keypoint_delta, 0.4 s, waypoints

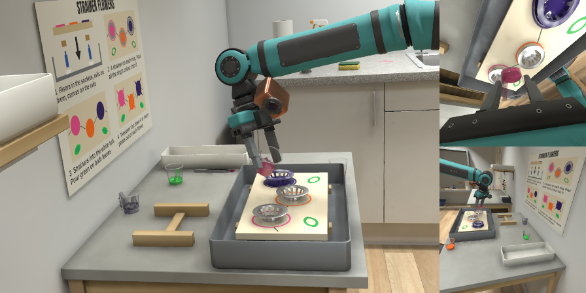R 75 388 1149, 22 92 -31, 81 0 58, 46. Camera 550, -2 29 96, 100 8 0

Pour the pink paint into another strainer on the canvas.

R475530429506509522486509532
